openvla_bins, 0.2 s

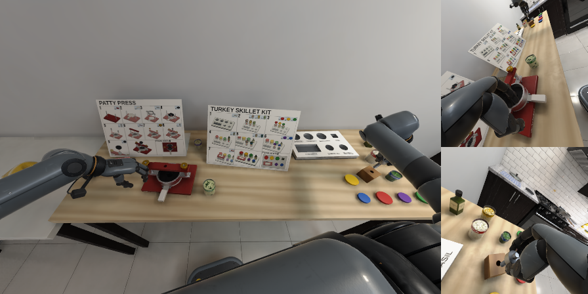R 708 57 634, 1 66 75, 96 19 -18, 22, tips 17 27 123, 25 67 124, 6 64 125, -14 43 57. L -323 133 569, 1 66 75, -82 44 -37, 34, tips 17 -22 124, 26 -72 125, 6 -72 124, -13 -40 66. Base. Camera 645, 0 -67 -74

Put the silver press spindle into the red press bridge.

96 111 114 127 97 96 17 128 131 127 128 126 128 128 126 128 128 128 128 128 128 128 128 128 128 89 128 128 128 128 128 128 128 128 128 128 128 128 128 128 128
